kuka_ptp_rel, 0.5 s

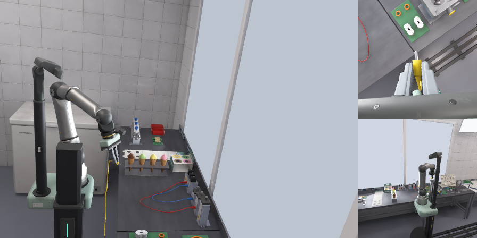R joints 127 -22 -10 122 3 59 -18, -201 -227 443, -17 -30 -94, -86 50 0, 12. Torso joints 588. Base. Camera -1538 -220 1188, 92 -20 -35, -16 -98 13

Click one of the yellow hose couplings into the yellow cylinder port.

GRIP(0.4)
